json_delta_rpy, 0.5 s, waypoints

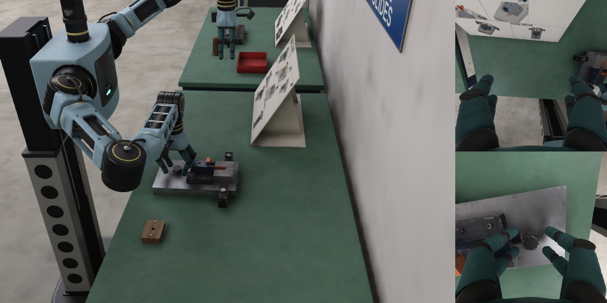R 324 -133 54, 0 0 -100, -98 21 0, 40, tips 18 -28 131, 19 29 131, -19 27 131, -19 -28 131. L 477 200 311, 0 0 -100, 0 -100 0, 112, tips 19 66 131, 19 -66 131, -19 -66 131, -19 66 131. Base. Camera 511 -1253 847, -2 84 -55, 100 2 -1

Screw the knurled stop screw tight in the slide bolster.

{"right": {"position": {"x": 0.0, "y": 0.0, "z": 10.0}, "rotation": {"roll": 0.0, "pitch": 0.0, "yaw": -0.1}, "thumb": {"thumb_x": -0.2, "thumb_y": -0.2, "thumb_z": 0.1}, "index": {"index_x": 0.0, "index_y": -0.6, "index_z": 0.1}, "middle": {"middle_x": 0.0, "middle_y": 1.7, "middle_z": 0.1}, "ring": {"ring_x": 0.0, "ring_y": -1.3, "ring_z": 0.2}}, "left": {"position": {"x": 0.1, "y": -0.4, "z": -0.1}}, "base": {"forward": 0.3, "left": -0.1, "turn_left": 0.0}}
